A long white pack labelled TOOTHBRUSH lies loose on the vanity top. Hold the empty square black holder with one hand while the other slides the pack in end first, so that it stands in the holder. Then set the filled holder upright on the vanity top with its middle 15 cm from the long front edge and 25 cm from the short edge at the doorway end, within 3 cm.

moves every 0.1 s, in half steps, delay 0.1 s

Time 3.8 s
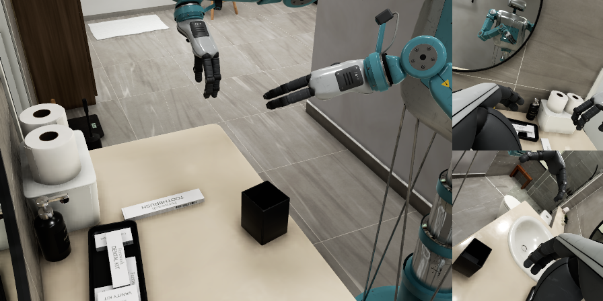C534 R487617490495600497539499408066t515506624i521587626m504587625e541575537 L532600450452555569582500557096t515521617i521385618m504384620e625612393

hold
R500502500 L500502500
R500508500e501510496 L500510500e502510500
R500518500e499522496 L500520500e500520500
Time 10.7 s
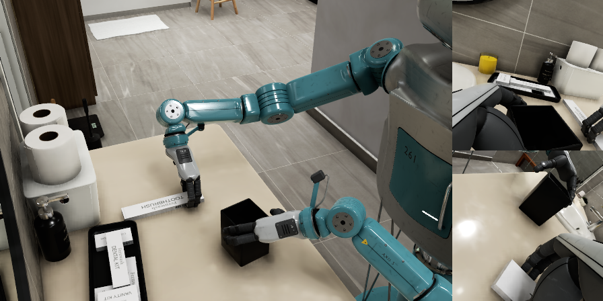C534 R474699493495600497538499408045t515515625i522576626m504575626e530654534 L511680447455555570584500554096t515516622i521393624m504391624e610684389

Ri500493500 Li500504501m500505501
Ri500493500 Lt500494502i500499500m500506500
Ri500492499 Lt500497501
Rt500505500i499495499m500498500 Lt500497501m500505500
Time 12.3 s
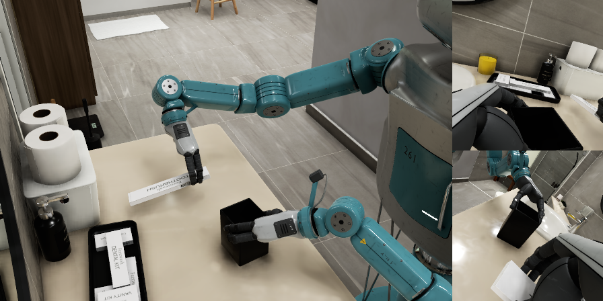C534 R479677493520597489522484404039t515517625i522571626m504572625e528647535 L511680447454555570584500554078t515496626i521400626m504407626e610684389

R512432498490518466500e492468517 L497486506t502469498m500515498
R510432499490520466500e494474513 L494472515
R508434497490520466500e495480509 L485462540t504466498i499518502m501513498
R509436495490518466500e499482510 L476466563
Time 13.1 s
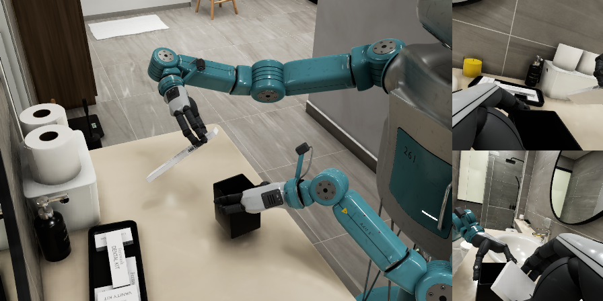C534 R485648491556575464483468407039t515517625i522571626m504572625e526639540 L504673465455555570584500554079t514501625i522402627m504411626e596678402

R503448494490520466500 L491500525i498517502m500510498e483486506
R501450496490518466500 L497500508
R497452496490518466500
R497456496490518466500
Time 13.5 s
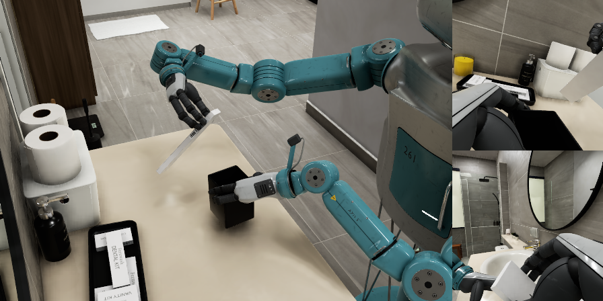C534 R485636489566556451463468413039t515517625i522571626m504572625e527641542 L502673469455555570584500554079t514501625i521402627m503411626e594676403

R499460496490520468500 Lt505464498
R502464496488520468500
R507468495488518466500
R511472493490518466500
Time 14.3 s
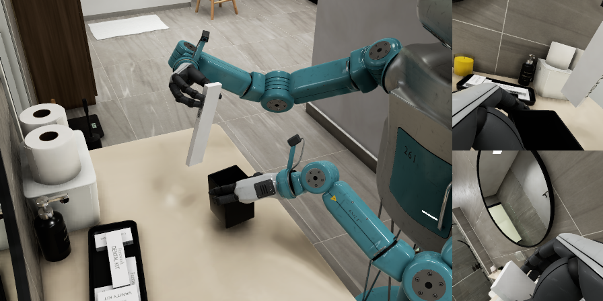C534 R488622486566514426428483433039t515517625i522571626m504572625e536656550 L502673469455555570584500554079t515501625i520402627m503411626e594676403

R519498492488518466500
R519502492490518468500
R515508492493514475500
R513510492494508483500
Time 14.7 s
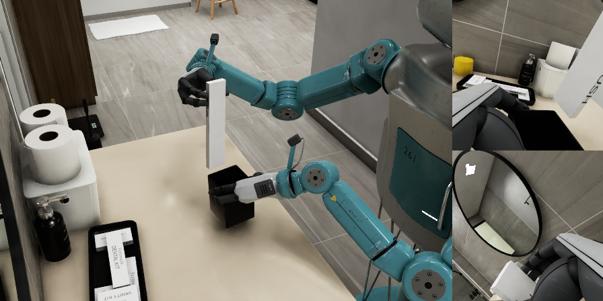C534 R492621484556494418417496444039t515517625i522571626m504572625e545664555 L502673469455555570584500554079t515501625i520402627m503411626e594676403

R509508493497504492500
hold
R500500500 Lt502464499i499516503m501510499
hold
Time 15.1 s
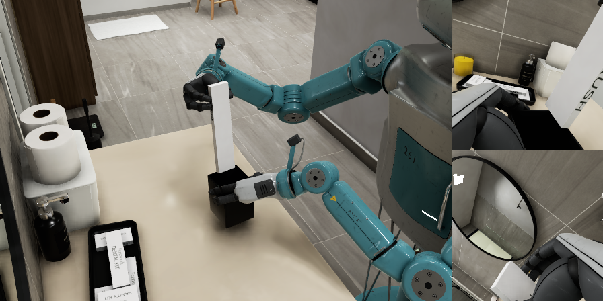C534 R493622482554489416416500446039t515517625i522571626m504572625e547666556 L502673469455555570584500554079t515501625i520402627m503411626e594676403

R500504500 L500500500500500502500
R505520505498506498500 L502500500501500506500e505502493
R509540509497510496500 L504500499503500510500e508502485
R509560509497508496500 L504500499m501513498
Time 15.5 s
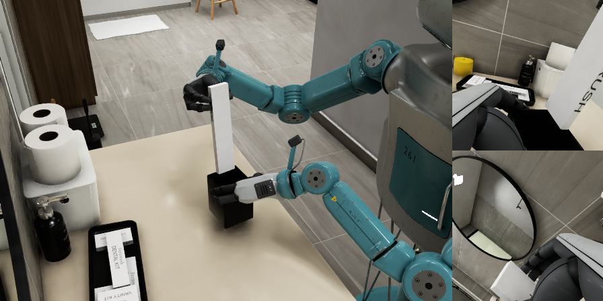C534 R494625483551488415414501448039t515517625i522571626m504572625e551669557 L502673469453553571584502554078t515499625i520402627m504409626e595677401

R505572505
R502576502500502498500
R502574500
R502564500
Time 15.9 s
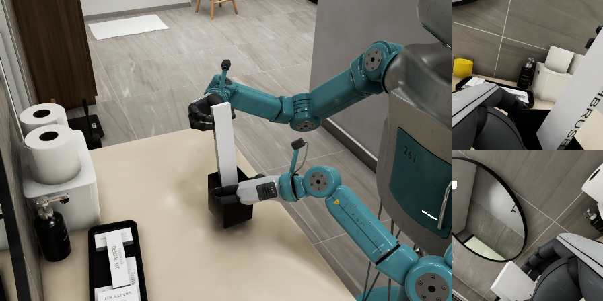C534 R494640484548486413413502451039t515517625i522571626m504572625e558676556 L502674469452552571584503554078t515499625i520402627m504409626e595677401

R500554500
R500538500
R500528500t502511498i499492498m500497499
R500516500t501504500i500497500m500499500
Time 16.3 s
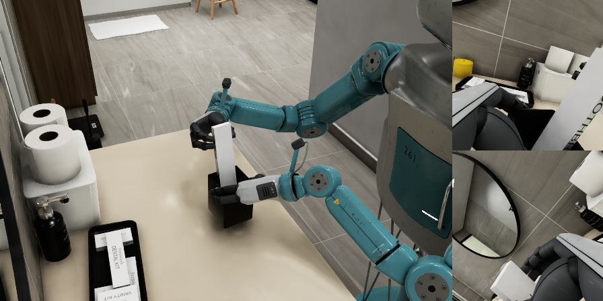C534 R495650484548486413413502451039t515517625i522571626m504572625e560678554 L502673469452552571584503554078t515499625i520402627m504409626e595677401

R500510500t500499500i500501500m500501500
Rt500499500i500501500m500502500
Rt500499500i500502500m500502500 L500500500
Rt500498500i500502500m500503500 L500510500
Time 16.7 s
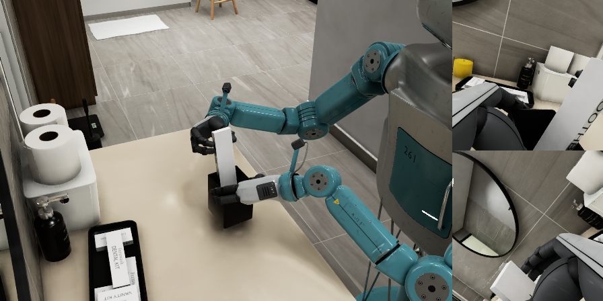C534 R495652484548486413413502451043t515514625i521573626m504573625e560679554 L502673469452552571584503554078t515499625i520402627m504409626e595677401

Rt500495500i500507500m500506500 L502520500
Rt500491500i500513499m500511500 L502524500
Rt500488500i500516499m500514500 L500520498
Rt500492500 L500516498
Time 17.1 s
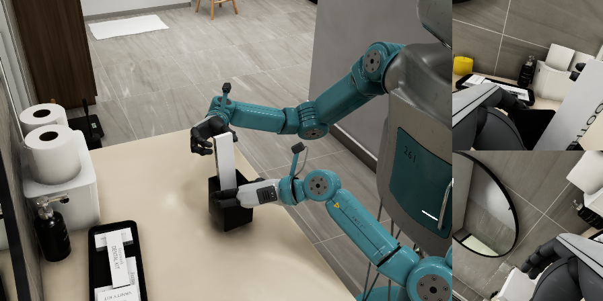C534 R495652484548487413413502451059t515508625i522582626m504582626e560679554 L503677469452552571584503554078t515499625i520402627m504409626e597679401

Rt500497500 L500512500t501474500i500511502m501510499
Ri500501500 L500508500t500491501i500504501m500503500
L500504500t500501500i500499500m500499500
L500504500t500501500m500499500
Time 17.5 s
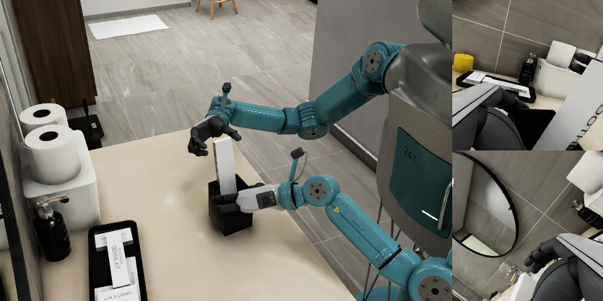C534 R495652484548487413413502451072t515503625i522590625m504590626e560679554 L502679469452552571584504554080t515500625i521401626m504408626e598679402

Lt500501500i499500500m500498500
Lt500501501i499499500m500498500
Lt499505500i500492497m500493500
Lt499513496i500486493m500484498
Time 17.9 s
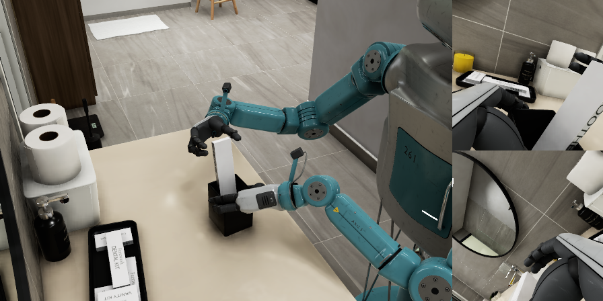C534 R495652484548487413413502451072t515503625i522590625m504590626e560679554 L502680469452552571584503554087t516504625i521398625m504406626e598679402

Lt499519491i500479486m500481495
Ri500501500 Lt499519490i500479484m500484494
Rt500494499i500508498m500504499 Lt500509495i501488491
Rt500481496i500521493m500515496 Lt500501499i501500500
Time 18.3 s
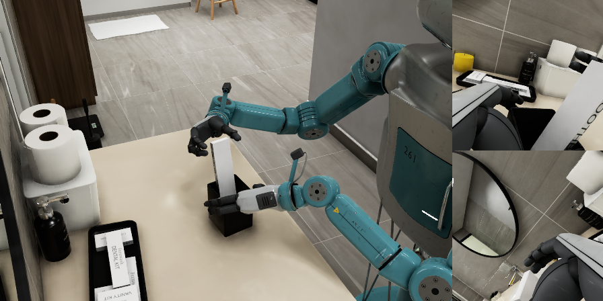C534 R495652484548487413413502451072t515503625i522591625m504590626e560679554 L503680469452552571584503554096t515524617i521377612m504386621e598679402

Rt500469490i499530488m500529490 Lt500497501i500507505
Rt500470486i499528486m500530487 Li500508506
Rt500478485i500520487m500526486 Li500506505
Rt498489490i500511492 Li500504503
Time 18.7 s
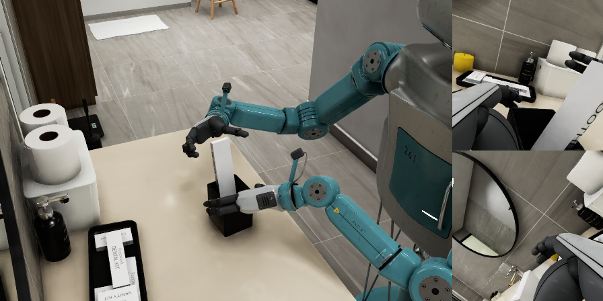C534 R495652484548487413413502451096t515471614i521622613m504620615e560679554 L503680469452552571584503554096t515522617i521382617m503384620e598679402

Rt500495494
Li500501500
R500502498502500502500t501504503i500497503m500497503 L502498496
R502516496509500507500t501510509i500491508m500491508 L508492487
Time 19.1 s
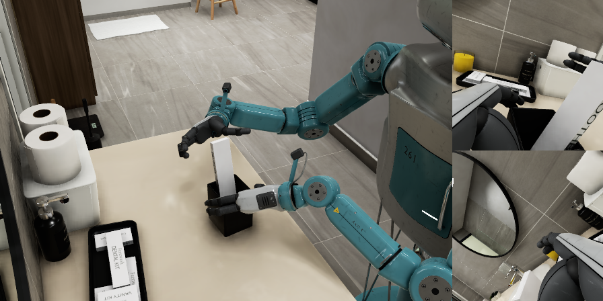C534 R495652484548487413413502451096t515464606i521630607m504630608e560679554 L503680469452552571584503554096t515521617i521385619m503384620e598679401

R503528494519498512500t500511509i500488510m500488510 L517486474t501501500
R503538492528498516500t500510507i500487509m500488509 L532478456e516500452
R505538493532500518500t500507504i500493504 L542472439
R505536493532500520500i500494504m500495504 L547476429
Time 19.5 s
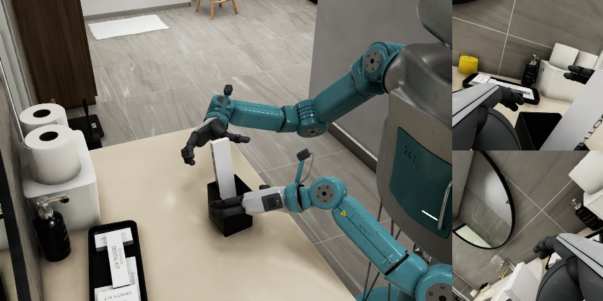C534 R495659483549505413413501451096t515476616i521617618m504617619e559676557 L507676462452552571584504554096t516522617i521385619m504384620e602680392

R505534493532498520500t500503502i500496503m500496503 L547484433t499500500
R503530492532498520500t500503502m500497502 L539490445
R505526493532500518500t500499499i500497501m500497501 L527494459e526494457
R505524493532500518500t500502500i500495502m500497501 L515498478
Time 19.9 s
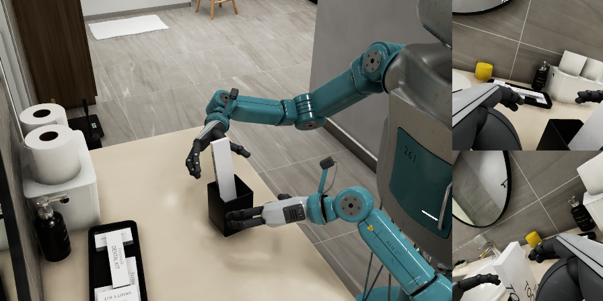C534 R496667481548532418413500450096t515481619i521612621m504613622e558673561 L516673449452552571584504554096t515522617i521385619m504384620e609680381

R503522492532498520500t500501500i501500500m500500499
R503520490534498520500t500501500i500499500m500499500
R507518489534498520500t500505502i500497501m500498500 L498500500498500500500
R507516489532500520500t500499500i500501500m500501500 L500500500
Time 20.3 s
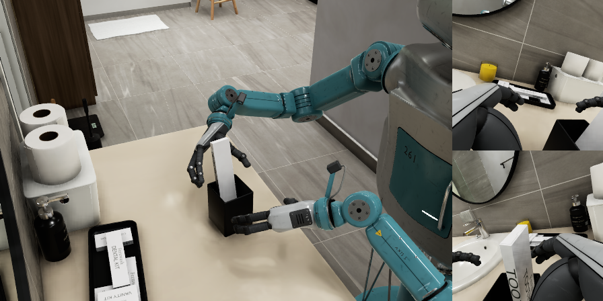C534 R497672480542557429414500449096t515482619i521610621m504611622e555668564 L518673447452552571584503554096t515522617i521385619m504384620e610679380

R508518487528500518500t500503501i500499500m500499500
R513530479517500510500t500498500i500503499m500502500
R515538474
R510528483i500503499
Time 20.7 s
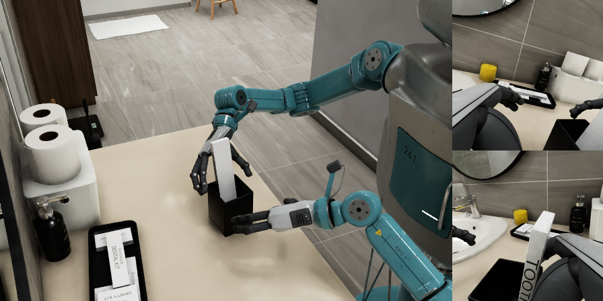C534 R499678477535572440414500449096t515483620i521610622m504611622e555668563 L518673447452552571584504554096t515522617i521385619m504384620e610679380

R505510495
hold
hold
hold
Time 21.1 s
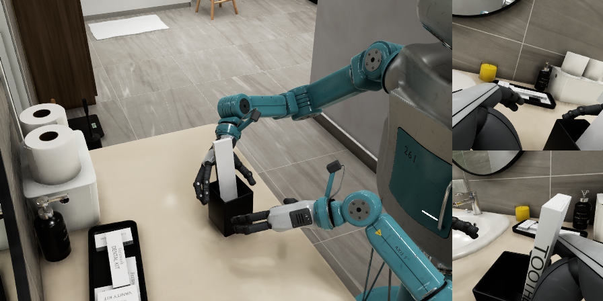C534 R500681475535572440414500449096t515482620i521612621m504612622e555669563 L518673447452552571584504554096t515522617i521385619m504384620e610679380

hold
Rt500504502i500496502m500496502
Rt500505503i500495503m500495503
Rt500505503i500495503m500495503
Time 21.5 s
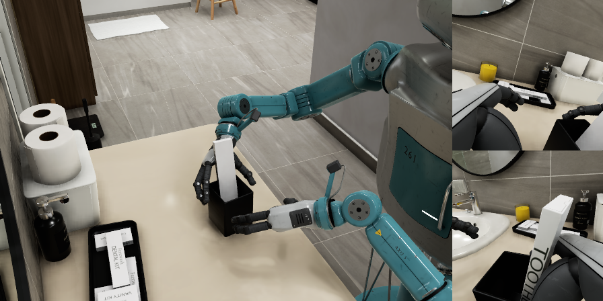C534 R500681475536572440414500449096t515483621i521610622m504610623e555669563 L518673447452552571584504554096t515522617i521385619m504384620e610679380

Rt500505502i500494502m500495501
Rt500506502i500494502m500494500
Ri500500501m500495500
Ri500503499m500495500
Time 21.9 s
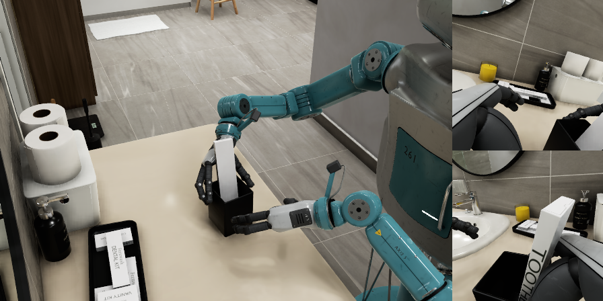C534 R500681475536572440414500449096t515490624i521604625m504603625e555669563 L518673447452552571584504554096t515522617i521385619m504384620e610679380

Rt500504501i500503499m500495500
Rt500505500m500495500
Rt500502500m500495500
Rt500498499m500495500
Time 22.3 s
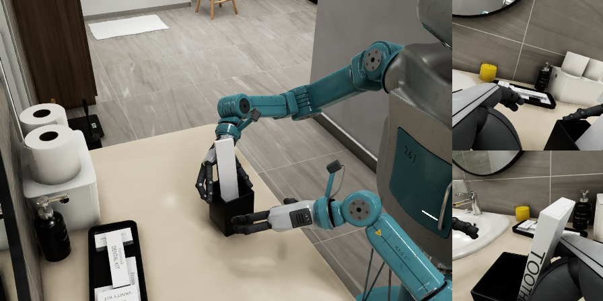C534 R500681475536572440414500449092t515495625i521607624m504597625e555669563 L518673447452552571584504554096t515522617i521385619m504384620e610679380

Rm500495500
Rm500495500
Rt500512502i500493502m500497500
Rt500527502i499484504m500494500
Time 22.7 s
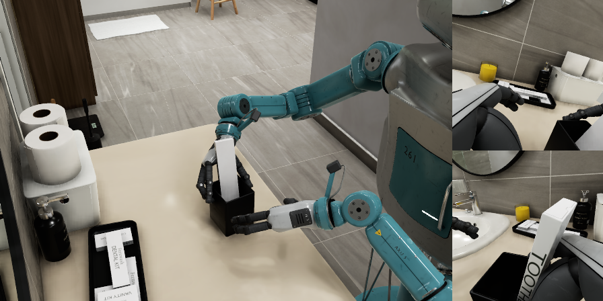C534 R500681475536572440414500449092t515492624i521607624m504592625e555669563 L518673447452552571584504554096t515522617i521385619m504384620e610679380

Rt501539500i499476505m500489500
R500500500502500500500t501535499i499480503m500487499
hold
R498498502
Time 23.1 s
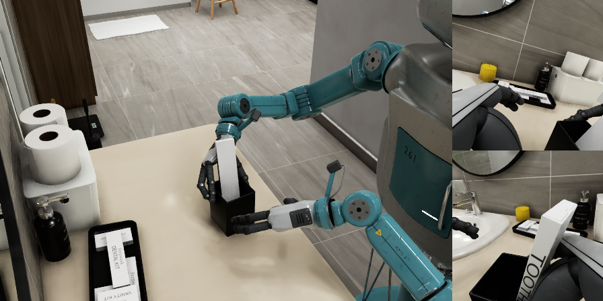C534 R500681475535572440414500449078t515502625i521597627m504591625e555669563 L518673447452552571584504554096t515522617i521385619m504384620e610679380

R495490509t502532499m500487499
R489482523i500486502
R480478544500498500500
R474478561 L500500500
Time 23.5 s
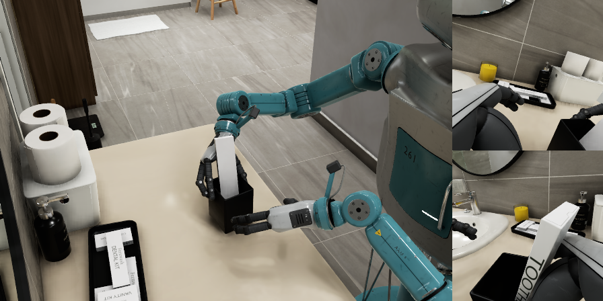C534 R498678479536572441414500449077t515502625i521596627m504592626e554666565 L518673447452552571584504554096t515522617i521385619m504384620e610679380

R466484576500498500500
R465490584500498500500
R463494588500498500500
R462496590500498500500
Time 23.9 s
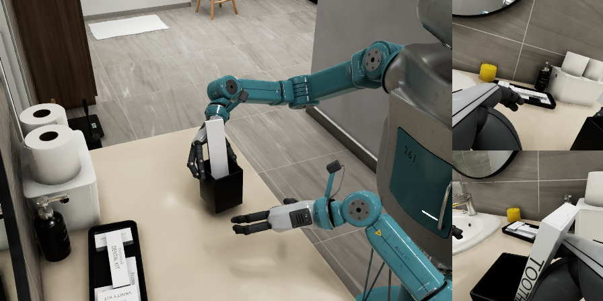C534 R491676495536572441415500448077t515502625i521596627m504592626e555661570 L518673447452552571584504554096t515522617i521385619m504384620e610679380

R460500590500496500500
R463504588
R465512582500498500500
R468514575
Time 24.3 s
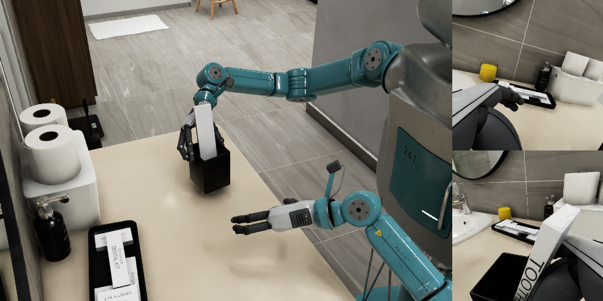C534 R483676514538572441416500446077t515502625i521596627m504592626e553658572 L518673447452552571584504554096t515522617i521385619m504384620e610679380

R475516555
R486516534
R492516517
R497512510
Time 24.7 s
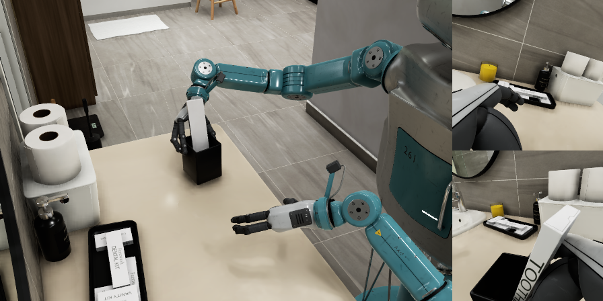C534 R479680525538572441416500446077t515502625i521596627m504592626e550656570 L518673447452552571584504554096t515522617i521385619m504384620e610679380

hold
R500504500
hold
hold
Rt501521501i499490502m500491500
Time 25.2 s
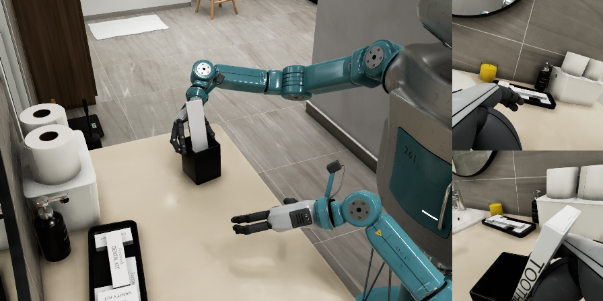C534 R479681525538572442416500446079t516502625i521599626m504592626e550656570 L518673447452552571584504554096t515522617i521385619m504384620e610679380

Rt500505500i500498500m500498500
Rt500499500i500499500m500501500
Rt500499500i500499500m500501500
Rt500499501i500502500m500502500
Rt500499501i500502500m500502500
Rt499493499i500507497m500510500
Rt499491498i499511495m500512500
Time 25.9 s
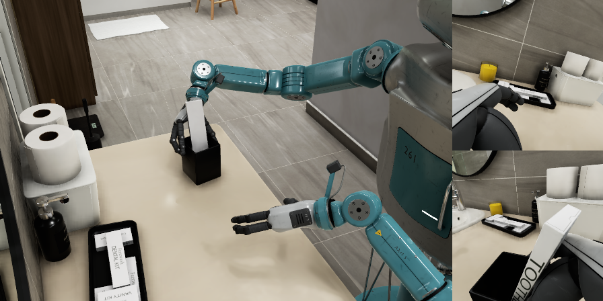C534 R479681526538572442416500446088t516496625i522602625m504595626e550656570 L518673447452552571584504554096t515522617i521385619m504384620e610679380

Rt499491497i499514493
Rt499492497i499514492
Ri500507496
Rt500501500i500499500
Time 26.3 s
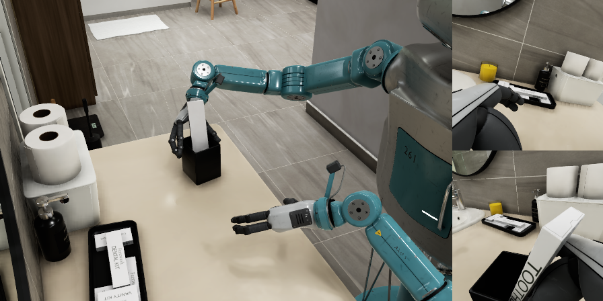C534 R479681525538572442416500446096t515485622i521613621m504606626e550656570 L518673447452552571584504554096t515522617i521385619m504384620e610679380

R498496504t500498499i500501499m500504497
R492486513t500493496i501510494m500510494
R482476530t500491495i501511493
R471466555t500494496i501508495
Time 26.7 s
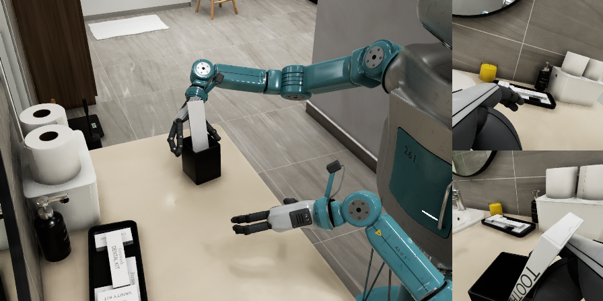C534 R478679527538572442416500446096t515481620i521613621m504613622e548654570 L518673447452552571584504554096t515522617i521385619m504384620e610679380

R468462575i500503497
R483468589t501500500
R499478589
R515488570t500500501
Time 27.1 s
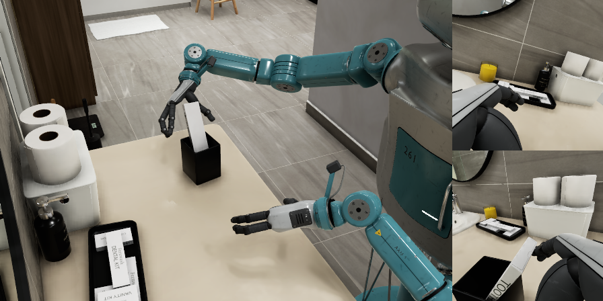C534 R473672544538572441416500446096t516478617i521615620m504616620e541644569 L518673447452552571584504554096t515522617i521385619m504384620e610679380

R522496547t499500500i500504497
R515500524i500504497
hold
hold
